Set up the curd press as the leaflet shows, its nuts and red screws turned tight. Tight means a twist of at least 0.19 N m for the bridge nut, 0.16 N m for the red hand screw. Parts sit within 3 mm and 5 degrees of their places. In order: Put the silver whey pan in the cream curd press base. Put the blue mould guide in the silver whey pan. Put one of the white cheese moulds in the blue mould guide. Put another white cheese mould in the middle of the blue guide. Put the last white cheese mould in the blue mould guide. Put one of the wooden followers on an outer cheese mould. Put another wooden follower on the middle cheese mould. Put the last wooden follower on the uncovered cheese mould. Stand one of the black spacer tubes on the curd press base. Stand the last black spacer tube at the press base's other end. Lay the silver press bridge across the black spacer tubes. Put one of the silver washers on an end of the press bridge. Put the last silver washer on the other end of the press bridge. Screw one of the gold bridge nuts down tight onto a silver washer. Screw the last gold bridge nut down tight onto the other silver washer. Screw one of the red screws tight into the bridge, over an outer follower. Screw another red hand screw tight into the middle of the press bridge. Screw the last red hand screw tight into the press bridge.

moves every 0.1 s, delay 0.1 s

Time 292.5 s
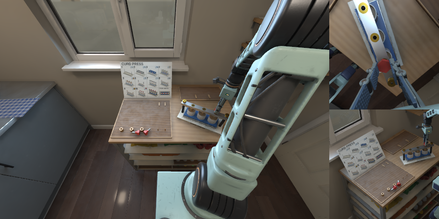C549 R582628363500600501561500579030e547510297

R500500499499555500500
R500500499499555500500
R499500498500554500500
R499500498500554501500
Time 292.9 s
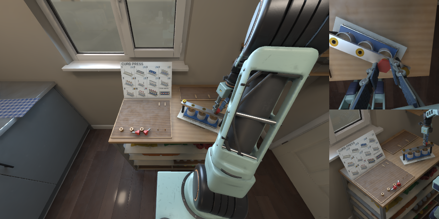C549 R583628363500600501600500510030e544510299

R499500498499554501500
R499500498499554501500e487503508
R499500499499555501500
R499500499499555501500
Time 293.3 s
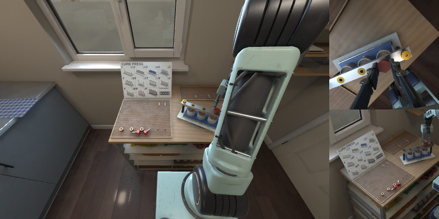C549 R583628363500600501575501434030e539511302

R498500499500555501500
R498500499499555500500
R498500499499554500500
R498500499500554501500
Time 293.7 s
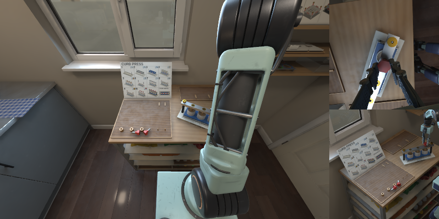C549 R583628363500600501503501400030e534513305

R498500499499554501500
R498500500499554501500
R499500500499554501500
R499500500499553501500e482511513
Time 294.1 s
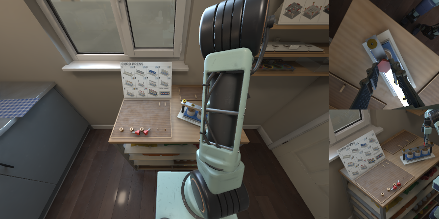C549 R583628363500600501429501430030e528515308

R499500500499555501500
R499500500499555501500
R499500500500551500513
R499500500500532500500
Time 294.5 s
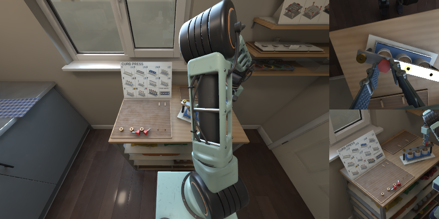C549 R583628363500600501400500503030e521520313

hold
hold
R501500500500496500500
R500500500500477500500
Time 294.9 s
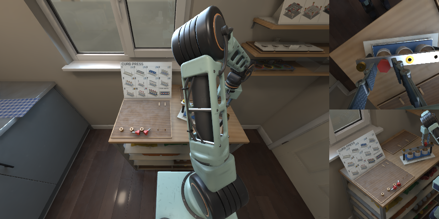C549 R582628363500600501405500531043e518522315

R500500500500457500500
R501500500500447500500
R500500500500445500500
R500500500500445500500
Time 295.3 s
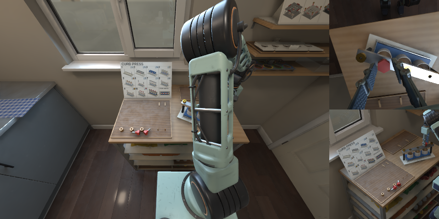C549 R582629363500600501402500479043e523518312

R500500500500446500500
R500500500500445500500
R500500500500446500500
R500500500500445501500
